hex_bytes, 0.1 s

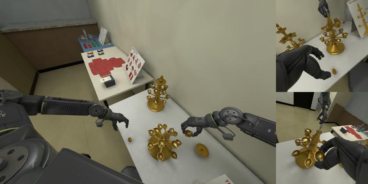R 267 501 185, -13 96 -23, -87 0 48, 30, tips 12 15 105, 20 59 106, 5 58 105, -9 36 47, -18 35 43. L -102 559 238, 13 94 -32, -93 0 -37, 50, tips 13 -8 105, 20 -70 105, 5 -71 105, -8 -34 55, -18 -33 50. Base. Camera 1492, 0 72 70, 100 0 0

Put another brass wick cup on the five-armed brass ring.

7F587E800800800800D028008008008008008008008008008008008008008008007FD803800800800800610800800800800800800800800800800800800800800800800800800
